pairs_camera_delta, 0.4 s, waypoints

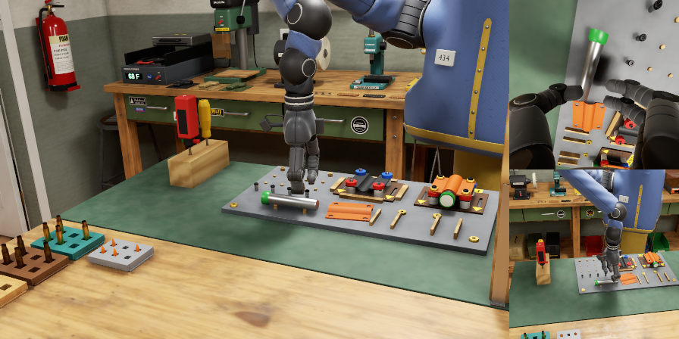R 105 37 1215, 7 94 34, 26 -34 90, 33, tips 0 -29 159, 15 27 160, -15 27 160. Camera 515, -6 -94 -34

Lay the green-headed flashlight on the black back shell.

position x=-19 y=+15 z=+0 rotation rx=+0.6 ry=+12.1 rz=+4.8 grip=+1 thumb thumb_x=+0 thumb_y=+0 thumb_z=+0 index index_x=+0 index_y=+0 index_z=+0 middle middle_x=+0 middle_y=+0 middle_z=+0
